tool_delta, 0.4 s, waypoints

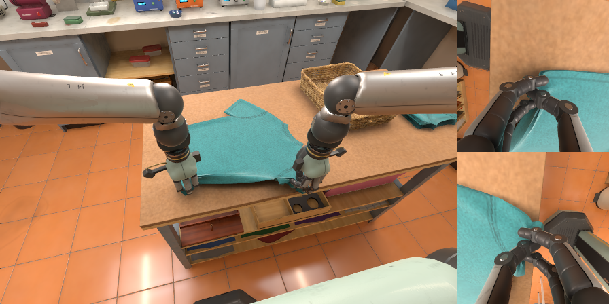R 223 550 344, 0 100 0, 38 0 -93, 0, tips 0 5 140, 23 -13 138, 0 18 149, -23 -14 139. L -126 557 340, 0 100 0, -38 1 93, 0, tips 0 0 139, 23 14 138, 0 -13 149, -23 7 142. Base. Camera 588, 0 76 65, 100 0 0

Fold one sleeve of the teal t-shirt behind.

R500500500500500500500t500518486i500500500m500472488r500498499 L500503510501500500500t500482488i500500500m500528487r500508496 B500500500
